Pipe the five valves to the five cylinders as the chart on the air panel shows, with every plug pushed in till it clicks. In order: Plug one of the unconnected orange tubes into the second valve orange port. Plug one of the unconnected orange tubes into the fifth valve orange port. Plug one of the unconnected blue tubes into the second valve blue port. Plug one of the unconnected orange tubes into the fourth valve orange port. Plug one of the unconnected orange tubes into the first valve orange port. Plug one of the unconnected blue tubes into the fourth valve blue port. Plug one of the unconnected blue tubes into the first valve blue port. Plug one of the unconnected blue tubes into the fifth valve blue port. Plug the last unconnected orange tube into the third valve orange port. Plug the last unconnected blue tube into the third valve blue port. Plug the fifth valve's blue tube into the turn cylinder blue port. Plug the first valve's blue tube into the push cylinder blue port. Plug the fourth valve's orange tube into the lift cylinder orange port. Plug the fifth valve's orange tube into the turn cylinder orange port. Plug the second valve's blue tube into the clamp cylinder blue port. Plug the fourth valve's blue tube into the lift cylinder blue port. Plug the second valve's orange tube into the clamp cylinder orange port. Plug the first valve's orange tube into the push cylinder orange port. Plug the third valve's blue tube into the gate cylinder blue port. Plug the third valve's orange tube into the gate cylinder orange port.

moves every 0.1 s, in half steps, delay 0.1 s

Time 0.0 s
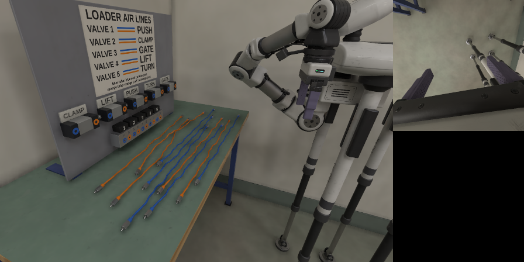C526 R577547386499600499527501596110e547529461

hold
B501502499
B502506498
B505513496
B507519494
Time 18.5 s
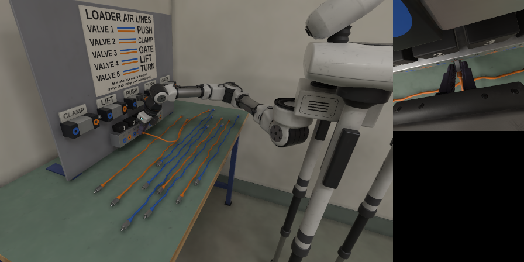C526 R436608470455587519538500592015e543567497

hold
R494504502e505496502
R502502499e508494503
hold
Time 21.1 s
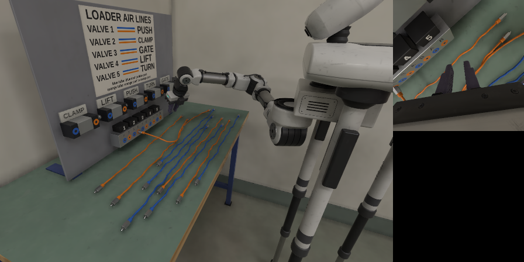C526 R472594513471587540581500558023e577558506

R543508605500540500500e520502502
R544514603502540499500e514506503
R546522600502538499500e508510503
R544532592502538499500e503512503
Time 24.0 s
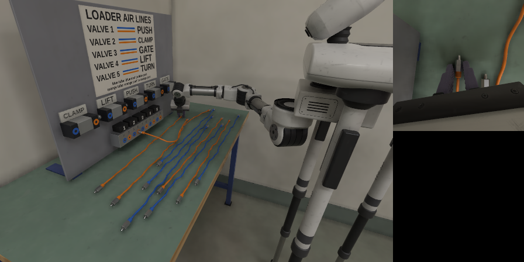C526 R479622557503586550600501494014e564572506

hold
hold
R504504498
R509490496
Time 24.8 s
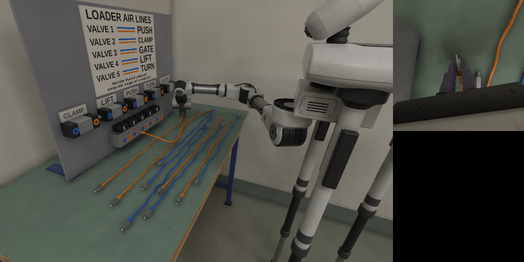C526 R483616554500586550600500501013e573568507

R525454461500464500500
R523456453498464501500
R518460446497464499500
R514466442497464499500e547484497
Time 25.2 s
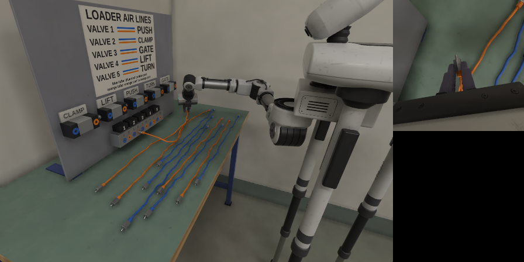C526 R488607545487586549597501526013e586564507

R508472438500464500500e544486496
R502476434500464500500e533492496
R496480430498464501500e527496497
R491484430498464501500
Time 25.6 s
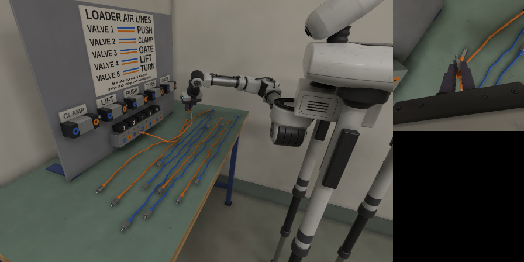C526 R489601532475586544586500550013e593562506

R487488429498464501500
R481492430500464500500
R469496437499464498500e488506503
R455500446499462498500e471508504
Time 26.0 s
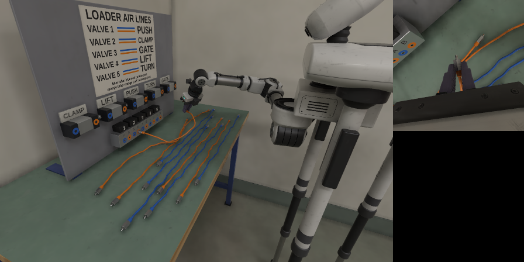C526 R486598517464586536570500571013e594563507

R442506462498462501500e460512504
R436514482498464501500e459520505
R435518500499468503500e451522504
R435524506501472502500e453524503
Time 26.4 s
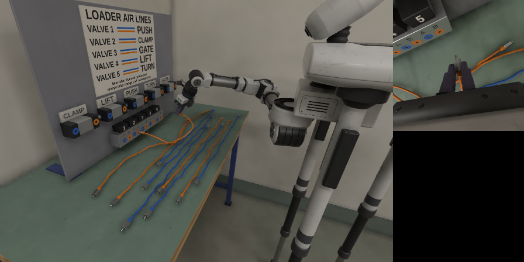C526 R473600511457587524549500587013e585566508

R445526509501480502500e457522501
R456526508
R468524507
R480520504
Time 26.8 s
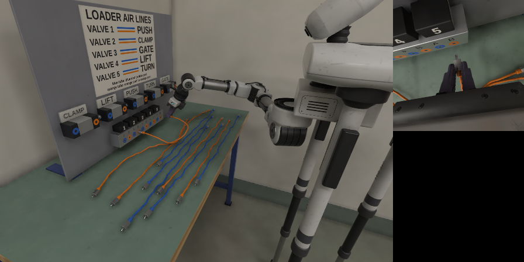C526 R462605512454587519538501592013e577570508

R489514505
hold
R500502500
hold
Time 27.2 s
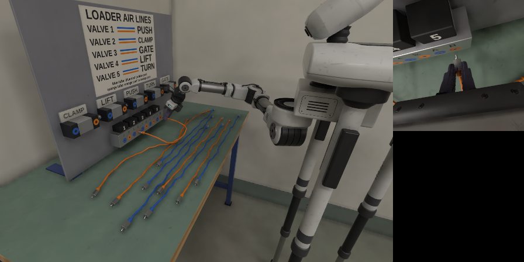C526 R460608513453586519538500592013e576572508

hold
R497500503
R492502506
R490502507
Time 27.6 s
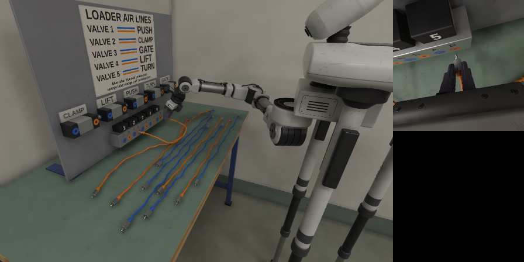C526 R460608513453586519539500592013e575572508

R489500505
R489500505
R487500506
R487502506
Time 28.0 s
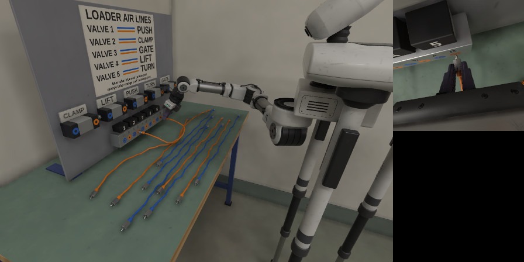C526 R457608515453586519538501592013e573572507

R487504506
R485504506
R483504507
R486504508
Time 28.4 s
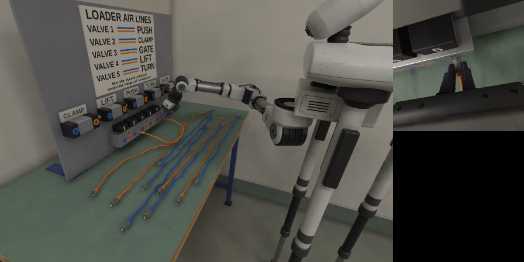C526 R456608515454587519538501592013e571572507

hold
hold
R490506507
R488506507e493496499
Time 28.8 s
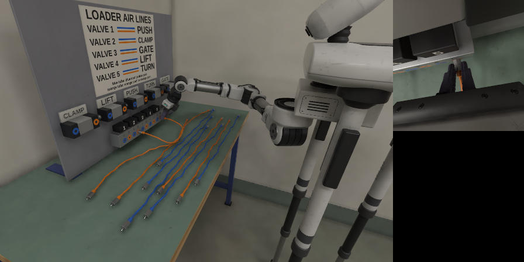C526 R455608515454587518538501592013e570572507

hold
hold
hold
R494504502
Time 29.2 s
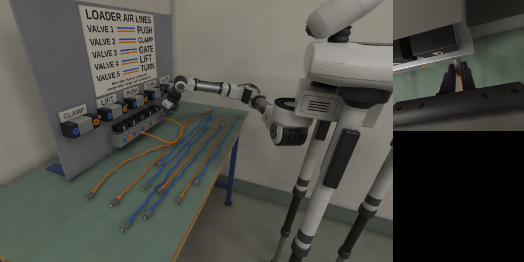C526 R455608515454587518538501592013e570571507

R502502499
R504502498
hold
hold
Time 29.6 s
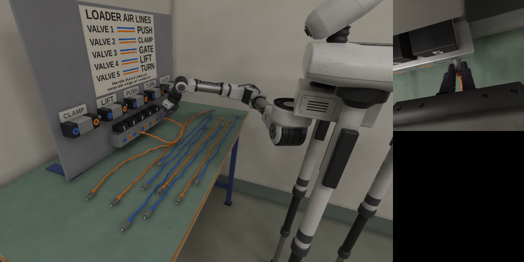C526 R455608515453586519538500592013e572572507

R502500499499500498514
R502500499499500498509
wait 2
R502500499
hold
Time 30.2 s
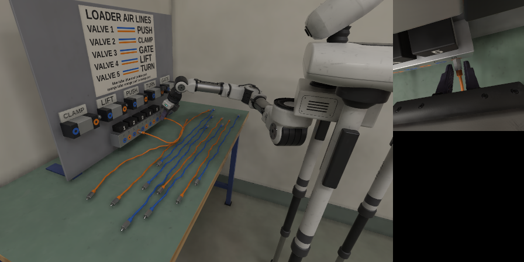C526 R456608515453586519538500592022e572572507

R502494499
R501482497
R505470491
R513460486
R523456473500494500500e517472499
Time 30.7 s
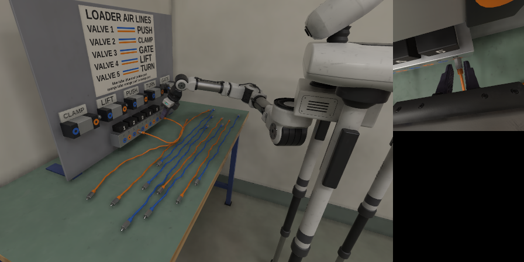C526 R457604514454587519538500592022e572569507

R529458457500486500500
R532468443500476500500
R531480435500468500500
R526490430499462498500
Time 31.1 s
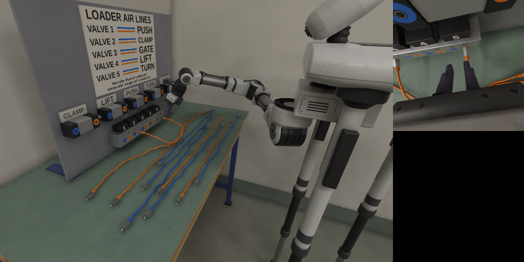C526 R463596504451586513527500596022e578567507

R519494424499460498500e512506502
R512494421498462501500
R507496421498462501500
R504498420500462500500
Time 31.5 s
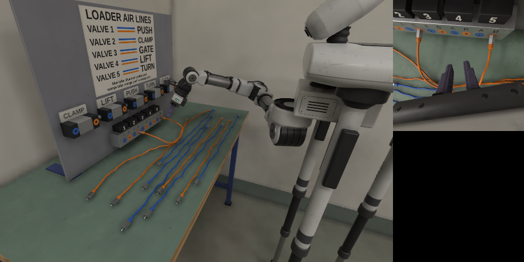C526 R466594488450586500499500600022e580569508

R503500420500462500500e482506499
R501500421499462498500
R498498420497460499500
R496500421498460501500
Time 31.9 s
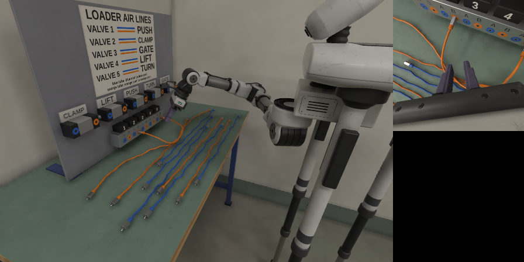C526 R466594471452587486471500596022e574571507

R496500421500462500500e461512495
R496502421500462500500e460504493
R496504421500462500500e457508492
R497510423498462501500e457512490
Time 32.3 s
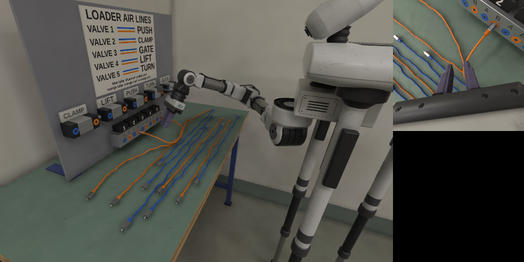C526 R466595454458587473445500584022e566573506

R499512422498462501500
R500518424500462500500
R501524428500462500500
R503532436499462498500
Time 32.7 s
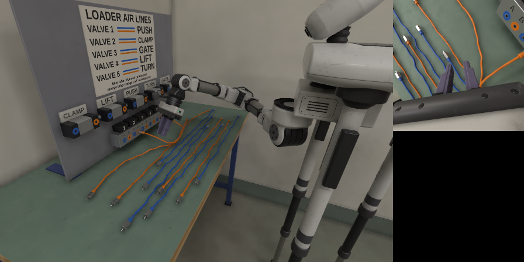C526 R465598438467587462424500565022e556577504

R503536446499462498500e464524487
R504534459500464500500e474520490
R505528472498470501500
R504518483498480501500
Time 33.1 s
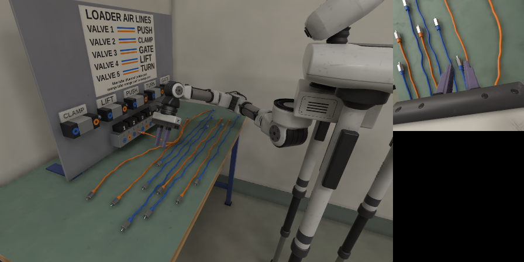C526 R466605428479587455410500543022e549582501

hold
R500502500
hold
hold
R498516501500500500497
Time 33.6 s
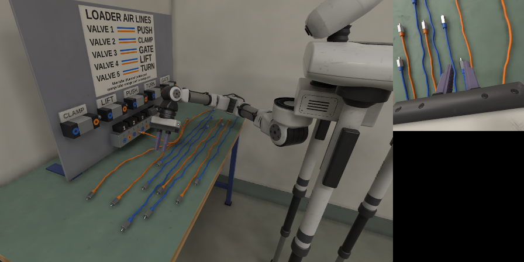C526 R466607426481586453407500537022e549583500

R496532502
R496544502500502500500
R496548502
R498546501e507520501
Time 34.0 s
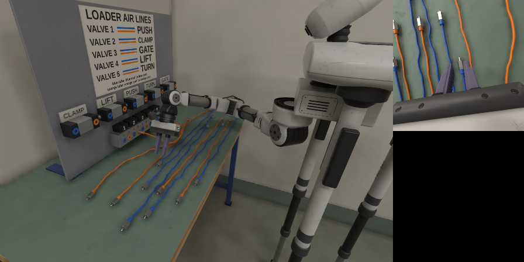C526 R465613427481586453408500538019e549588500

R500542500500502500500e504514500
R500532500
R500522500
R500512500
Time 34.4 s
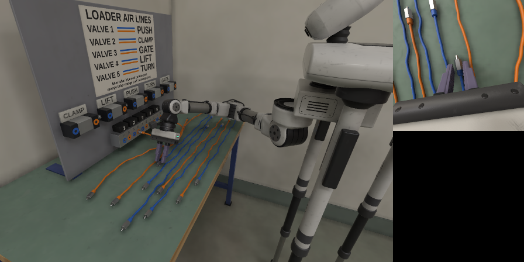C526 R465621427481586453408500539019e551591501

hold
hold
R500504500502502499481
hold
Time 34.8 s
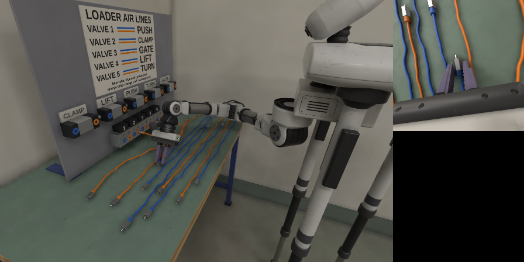C526 R465622427480586454408500539019e551591501

hold
hold
R500500500
R500492500
R499482503499504498500
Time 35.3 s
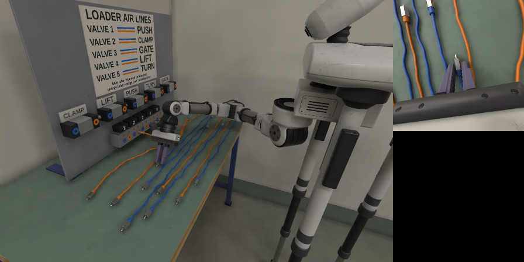C526 R465621427480587454408500540015e550591501

R497472503500514500500
R494468507500524500500
R491464508500532500500e507468506
R488462512500536500500e509466507
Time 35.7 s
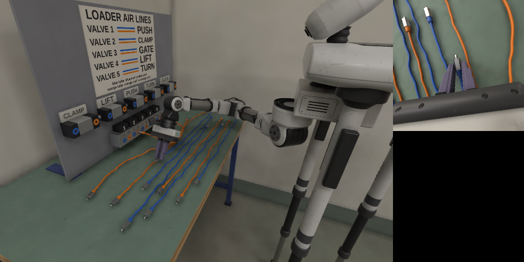C526 R464615428474587458416500554015e551586502

R488462514500538500500e512462508
R488464518500538500500
R485464520500538500500
R482466523500538500500
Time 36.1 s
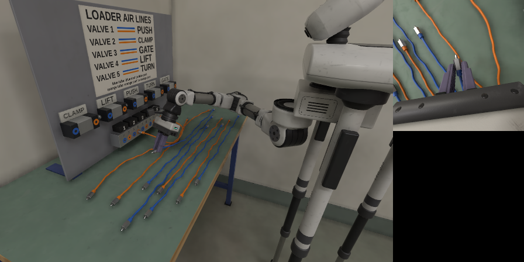C526 R461607432463587466434500575015e553579503

R481472526500538500500
R480476530501538502500
R479478533501538502500e504462498
R478482534500536500500
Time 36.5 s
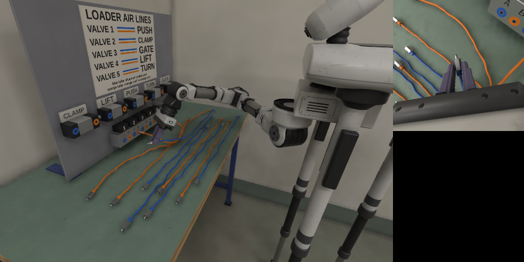C526 R457602438455586478457500590015e554572503

R478486536502536499500
R477490538502538499500
R477490538500538500500
R476492536500538500500
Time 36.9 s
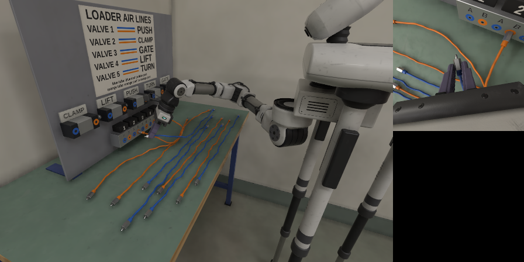C526 R452599445451587491483501598015e553567502

R476494534502538499500e487472490
R474498535502538499500e484472489
R474502535501538502500e484480489
R475510533501538502500e480490489
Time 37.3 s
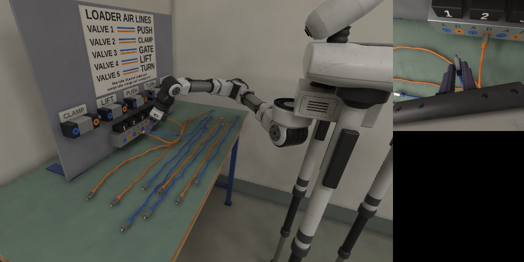C526 R447598453450587505511500599015e550562499

R476518526500538500500e475494487
R476524521502534499500e472496486
R479528516502528499500e475498487
R482526514500520500500e483502492
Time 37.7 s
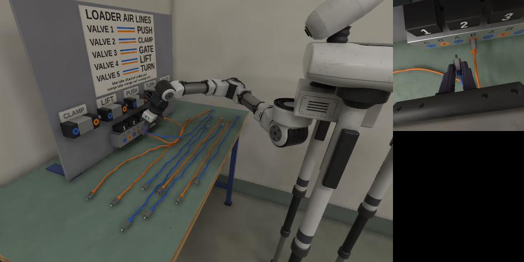C526 R442603458453587517535500594015e544561497

R485522511
R488520507500502500500
R491516504
R494508501
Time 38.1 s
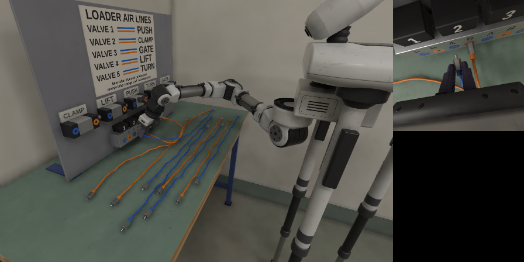C526 R439607460454587519538500592015e542563496

hold
R500500500
hold
hold
R493500503
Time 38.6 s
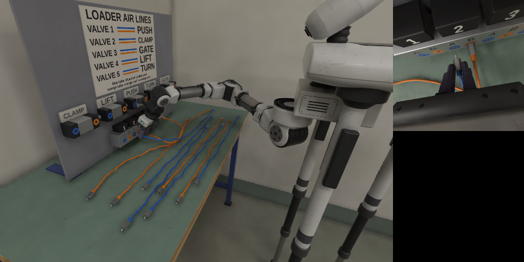C526 R439608460454587519538500592015e542563496

R488502507
R485502506
R487500506
R487500506
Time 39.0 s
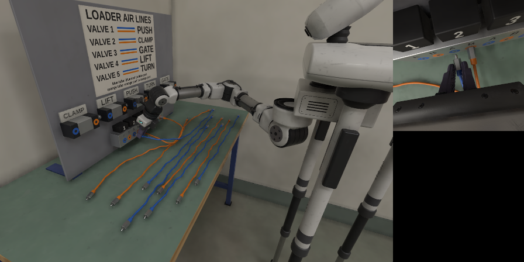C526 R437608461454587519538500592015e541564495

R489502505
R487502506
R485504506
R483504507
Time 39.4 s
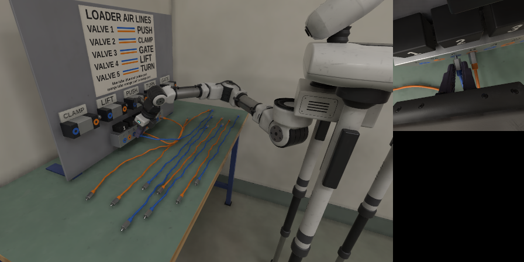C526 R435608462454587519538500592015e539564494

R482504508
R485504506
hold
hold
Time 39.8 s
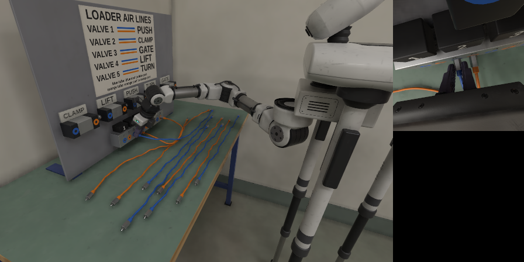C526 R434608462455587519538500592015e538565494

R494504502
R502502499e508492503
Re505492502
hold
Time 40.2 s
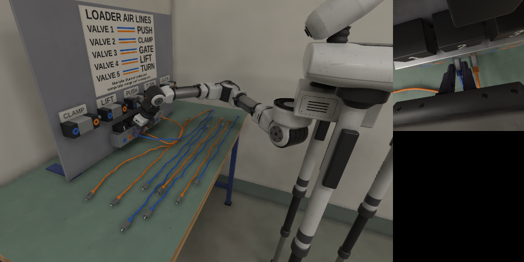C526 R434608462454586519538500592015e539564494

hold
hold
R502500499500500500514
R502500499500500500508
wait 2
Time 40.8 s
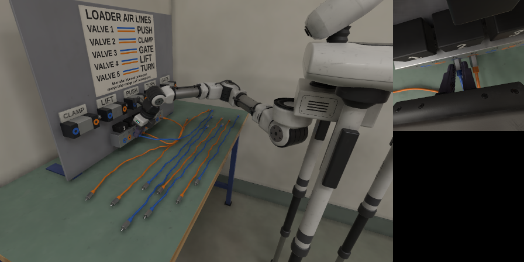C526 R434608462453586519538500592015e539564494

hold
hold
R501498502
R504486500
R509468500
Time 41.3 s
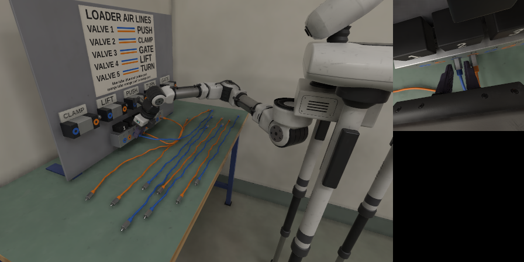C526 R434608462454586519538500592023e540563495

R521454504
R539448514500502500500
R559454531499510498500e553472521
R574468546499520498500e565474524
